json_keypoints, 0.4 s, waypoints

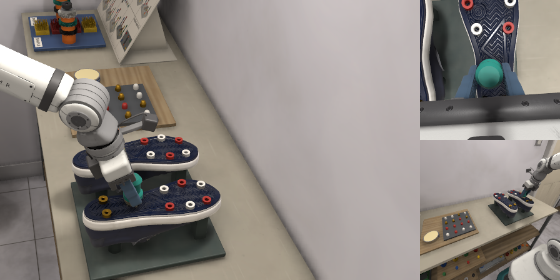R 448 -105 942, 36 1 -93, 2 -100 0, 36. Base. Camera 281 -868 1663, 30 74 -60, 95 -31 10
{"arm": {"points": [404.0, -105.6, 1054.0, 446.9, -76.8, 942.2, 448.1, -132.9, 942.3]}, "base": [0.0, 0.0, 0.000]}

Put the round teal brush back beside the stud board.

{"arm": {"points": [393.0, -71.7, 1090.8, 435.5, -60.8, 978.6, 435.9, -81.2, 978.6]}, "base": [-0.1, 0.0, 0.000]}
